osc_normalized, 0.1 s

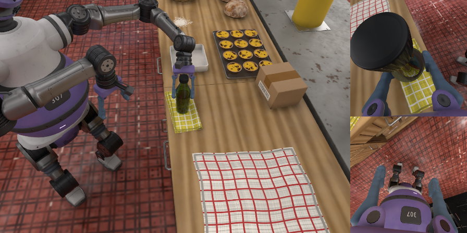R 437 88 174, 0 0 -100, 0 -100 0, 100. L 552 344 98, 46 -59 -67, -79 -62 0, 60. Camera 986 -233 871, -39 48 -79, 77 64 0

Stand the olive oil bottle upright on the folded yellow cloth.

[0.000, 0.000, 0.000, 0.000, 0.000, 0.000, -1.00, 0.000, 0.000, 0.000, 0.000, 0.000, 0.000, -0.02]
